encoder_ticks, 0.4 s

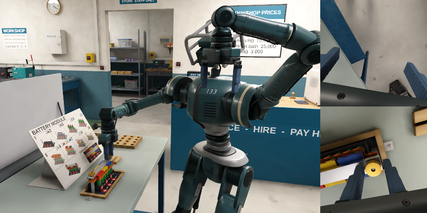R joints 54 50 -55 101 -111 99 97, 464 -272 101, 1 0 -100, -82 -57 -1, 33. L joints -8 138 44 99 -36 104 -141, 330 255 494, 0 0 -100, 0 100 0, 110. Torso joints 456. Base. Camera 953 729 610, -61 -76 -23, -78 63 1
2661,2616,1428,3192,783,3178,3152,33,1956,3618,2543,3175,1633,3226,443,110,456,0,0,2048

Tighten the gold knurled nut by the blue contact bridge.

2702,2633,1369,3193,809,3148,2527,33,1956,3618,2543,3175,1633,3226,443,110,456,0,0,2048
